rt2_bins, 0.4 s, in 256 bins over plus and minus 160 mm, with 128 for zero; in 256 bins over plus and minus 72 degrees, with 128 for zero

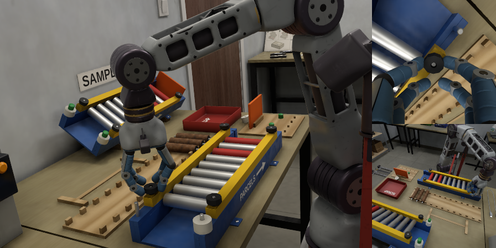R 639 312 88, 5 -7 -100, 78 63 -1, 23, tips 18 -20 147, 18 20 147, -18 14 145, -18 -13 145. Camera 205 887 434, 48 -83 -30, -88 -47 -10

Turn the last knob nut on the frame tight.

0 117 126 128 128 128 40 237 128 127 128 128 129 129 128 129 129 128 127 128
